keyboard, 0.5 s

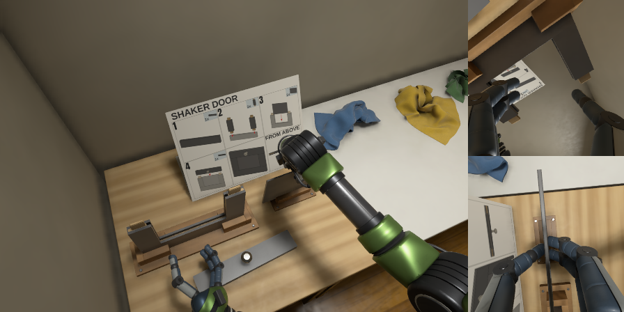R 192 721 456, 30 95 9, 38 -3 -92, 0, tips 0 -7 144, 12 9 146, -12 9 146. L -98 728 216, -46 -3 89, -70 -61 -38, 82, tips 0 50 146, 12 -49 146, -12 -49 147. Camera 858, 1 82 58, 100 -1 0

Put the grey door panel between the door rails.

R> a39 r71 i1
